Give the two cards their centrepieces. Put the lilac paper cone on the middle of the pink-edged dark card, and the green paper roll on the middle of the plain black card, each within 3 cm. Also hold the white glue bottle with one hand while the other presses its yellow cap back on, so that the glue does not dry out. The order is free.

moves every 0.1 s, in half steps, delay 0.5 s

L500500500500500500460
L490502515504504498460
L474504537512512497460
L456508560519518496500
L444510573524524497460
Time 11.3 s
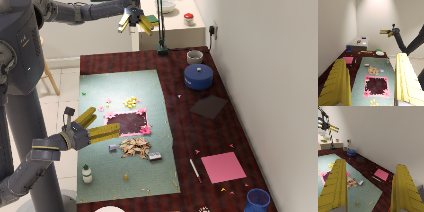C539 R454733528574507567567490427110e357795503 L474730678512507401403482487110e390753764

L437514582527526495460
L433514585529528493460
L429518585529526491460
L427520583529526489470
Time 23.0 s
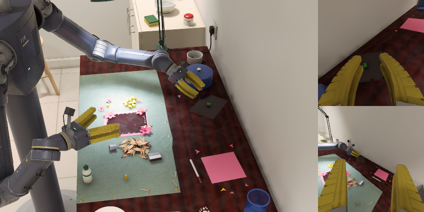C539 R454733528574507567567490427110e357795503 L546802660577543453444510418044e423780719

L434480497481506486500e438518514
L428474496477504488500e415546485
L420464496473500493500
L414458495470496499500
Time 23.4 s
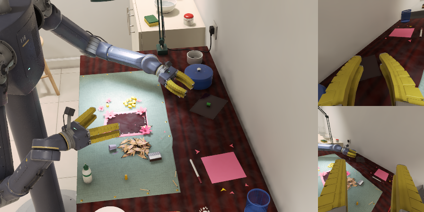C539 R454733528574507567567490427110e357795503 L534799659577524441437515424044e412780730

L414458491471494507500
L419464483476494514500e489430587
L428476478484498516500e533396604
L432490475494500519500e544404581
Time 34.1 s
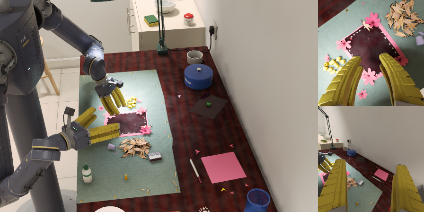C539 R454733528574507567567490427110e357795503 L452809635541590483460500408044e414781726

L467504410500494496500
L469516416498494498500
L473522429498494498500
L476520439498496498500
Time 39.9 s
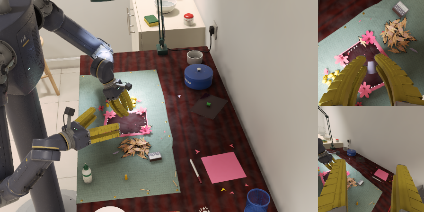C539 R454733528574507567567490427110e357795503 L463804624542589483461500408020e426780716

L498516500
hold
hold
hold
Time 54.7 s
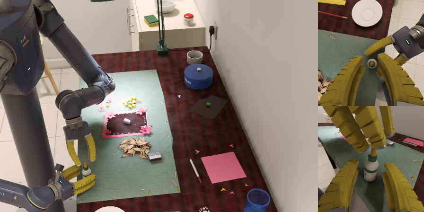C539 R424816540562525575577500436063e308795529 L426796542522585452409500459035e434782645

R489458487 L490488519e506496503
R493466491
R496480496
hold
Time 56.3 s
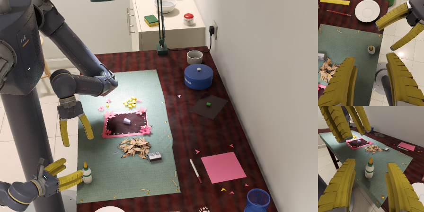C539 R415797530562525574577500436076e300788521 L420783555522585452409500459076e437780649

done
